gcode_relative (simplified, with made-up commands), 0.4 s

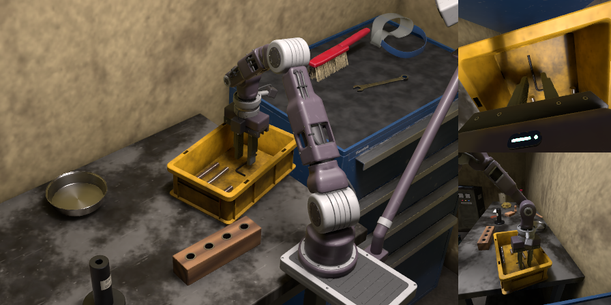R 522 -176 939, 0 0 -100, -99 -10 0, 30. Camera -545 987 2137, 56 -57 -60, -71 -70 2

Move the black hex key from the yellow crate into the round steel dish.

G91 G1 X0.8 Y0.7 Z-3.3
